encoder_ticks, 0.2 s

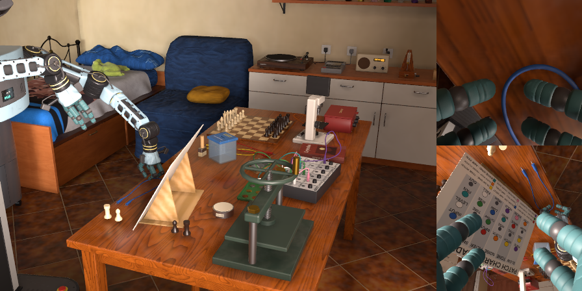R joints 127 59 -113 128 99 -62 -66, 438 -131 1146, 32 30 -90, -68 73 0, 47, tips 19 -32 131, 19 32 131, -19 32 131, -19 -32 131. L joints 65 25 -105 46 -89 57 -18, 548 246 762, -1 0 -100, 74 -67 0, 20, tips 19 18 109, 19 -18 109, -19 -18 109, -19 18 109. Torso joints 779. Base. Camera 1083 -1611 1650, -12 93 -36, 99 13 0
3489,2724,761,3502,3179,1339,1297,47,19,-32,131,19,32,131,-19,32,131,-19,-32,131,2790,2328,857,2571,1031,2691,1839,20,19,18,109,19,-18,109,-19,-18,109,-19,18,109,779,0,0,2048

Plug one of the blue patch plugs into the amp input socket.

3489,2724,761,3502,3179,1339,1297,48,19,-32,131,19,32,131,-19,32,131,-19,-32,131,2772,2308,860,2532,1033,2677,1823,20,19,18,109,19,-18,109,-19,-18,109,-19,18,109,779,0,0,2048
